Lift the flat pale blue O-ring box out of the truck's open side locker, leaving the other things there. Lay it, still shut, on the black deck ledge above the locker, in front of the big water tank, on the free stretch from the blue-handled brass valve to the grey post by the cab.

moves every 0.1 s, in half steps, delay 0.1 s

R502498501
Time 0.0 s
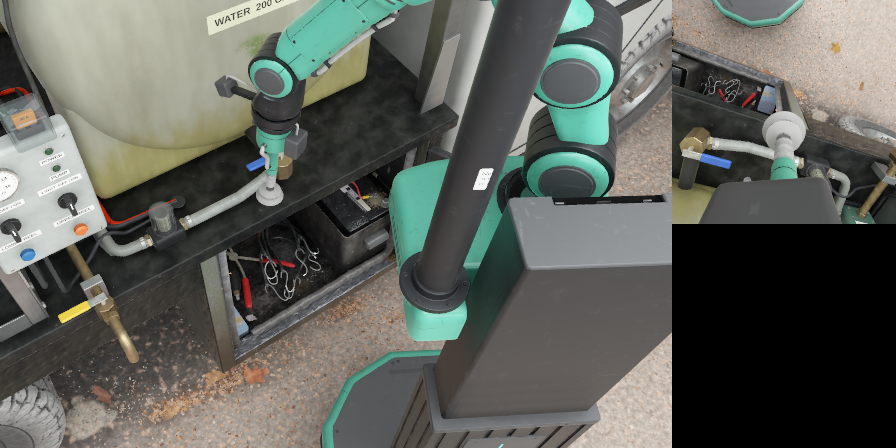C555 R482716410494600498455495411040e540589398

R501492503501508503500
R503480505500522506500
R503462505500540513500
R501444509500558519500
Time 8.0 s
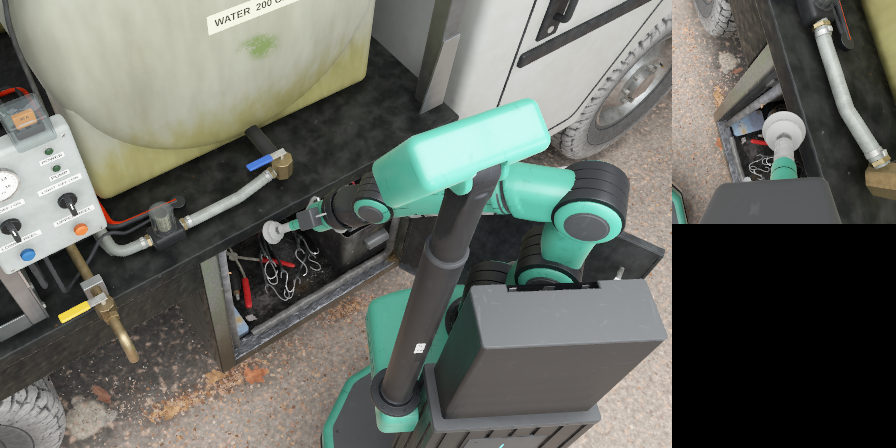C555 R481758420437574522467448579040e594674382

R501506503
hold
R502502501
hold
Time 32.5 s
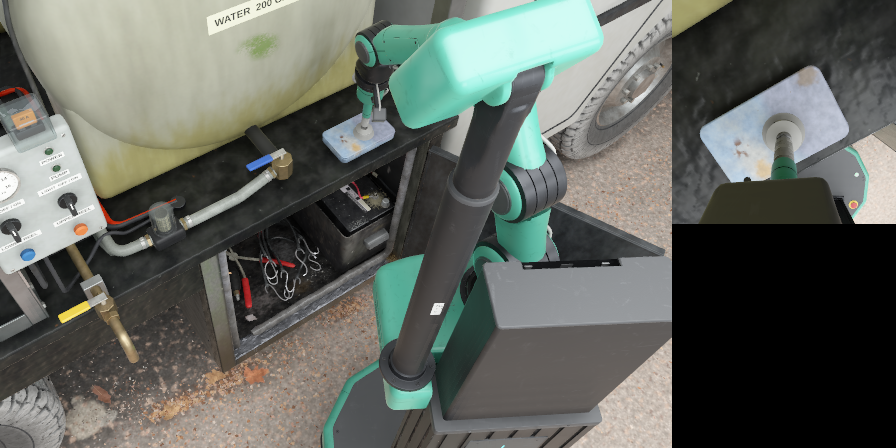C555 R524757487500599515598497521000e561650419

R499500502502500501500
hold
R501502503500500500530
hold
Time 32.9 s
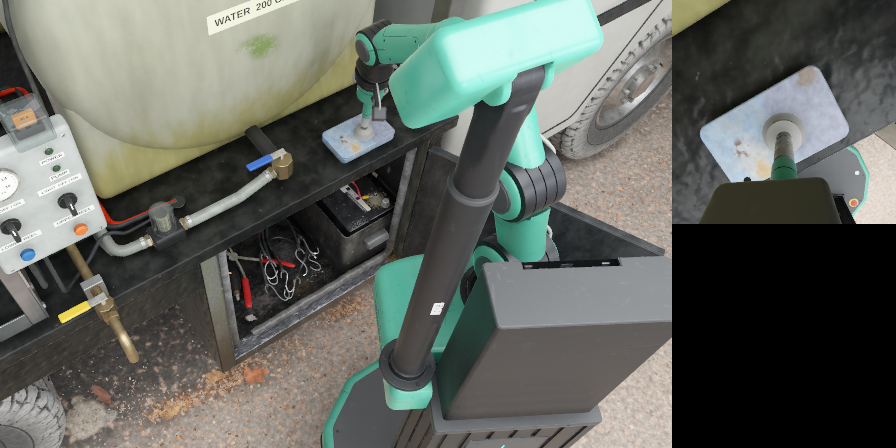C555 R524757487500599515598497521000e561650419

hold
hold
R501496498
R503486497
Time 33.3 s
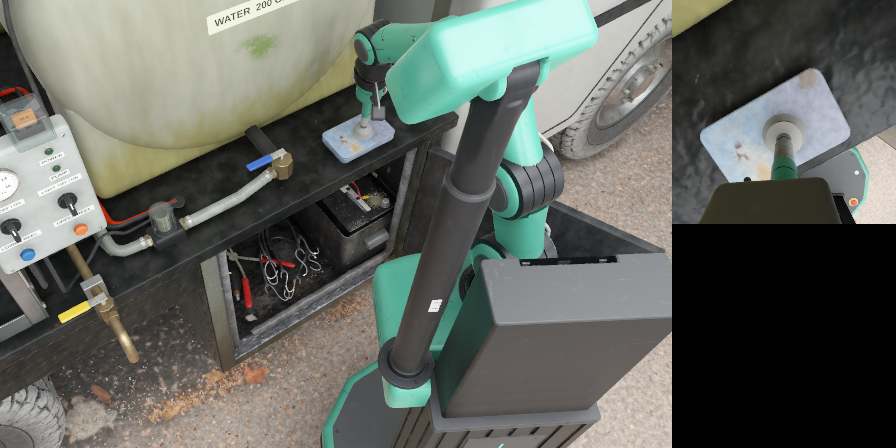C555 R524758487500599514598497521040e561650418

R503474497502500501500
R503460497506500502500
R504450493509500505500
R508442488516500510500
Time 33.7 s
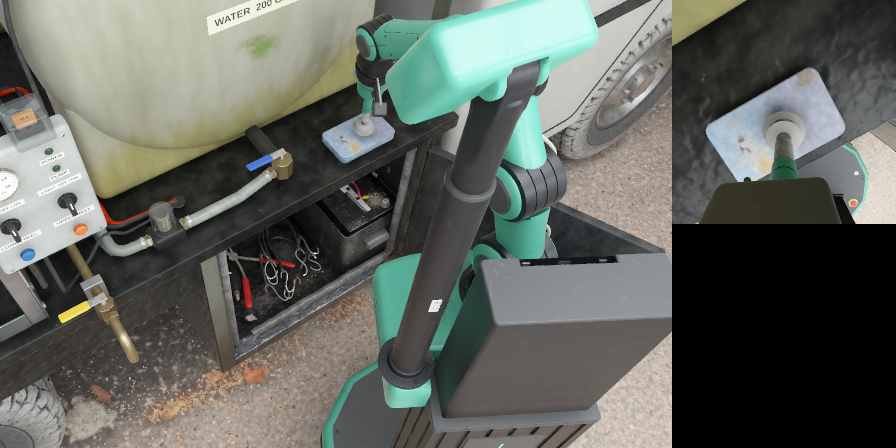C555 R524751487499598517598497521040e564647413

R511440485525498513500
R512442483529498514500
R510450482529500514500
R510454484529500514500
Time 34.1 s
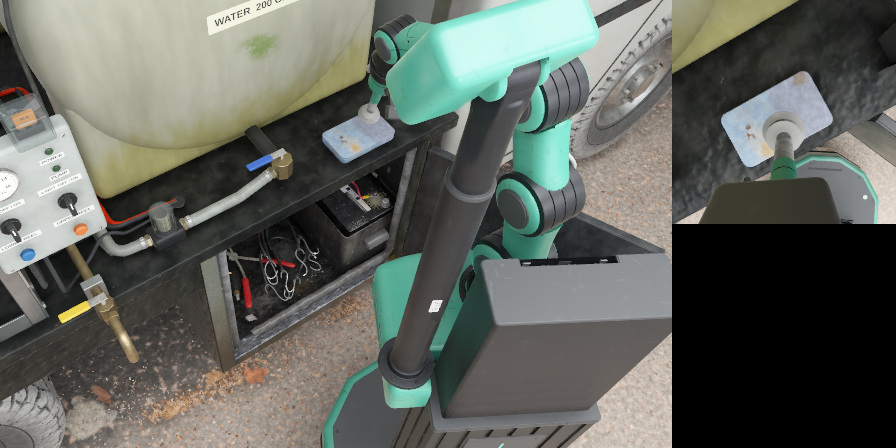C555 R526740484490594533598502522040e572642401

R510458484525498513500
R508468488520498511500
R506480494512500508500
R503490497505500504500
